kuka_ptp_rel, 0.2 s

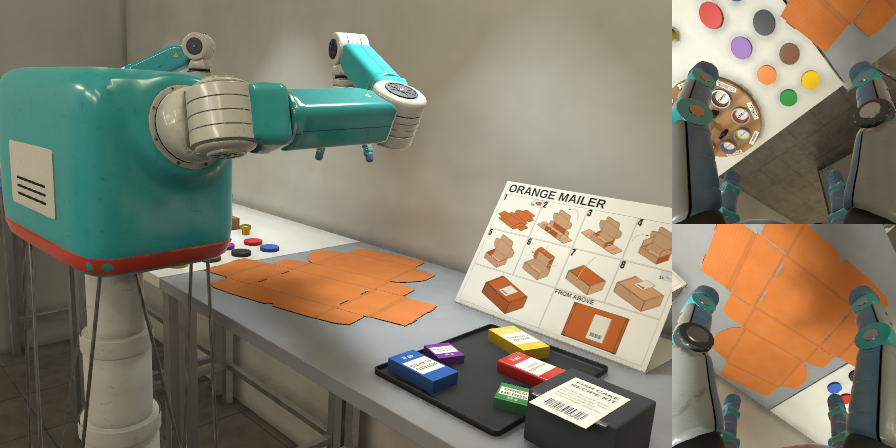R joints 86 30 -47 83 86 -115 -21, 475 -92 321, 0 0 -100, 0 100 0, 126, tips 0 -73 123, 72 0 123, 0 72 123, -72 0 123. L joints 64 74 -32 110 -79 115 -39, 399 355 330, 0 0 -100, 0 -100 0, 126, tips 0 73 123, 73 0 123, 0 -73 123, -73 0 123. Torso joints 521. Base. Camera -444 -997 448, 69 69 -21, 71 -70 4

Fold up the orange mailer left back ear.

R: PTP_REL {A1 0.00, A2 0.03, A3 0.05, A4 0.31, A5 0.08, A6 -0.07, A7 0.29}
L: PTP_REL {A1 -0.12, A2 0.22, A3 0.16, A4 0.27, A5 0.16, A6 -0.07, A7 0.09}
SET_base({forward -1.2, left -0.6, turn_left 0.52})
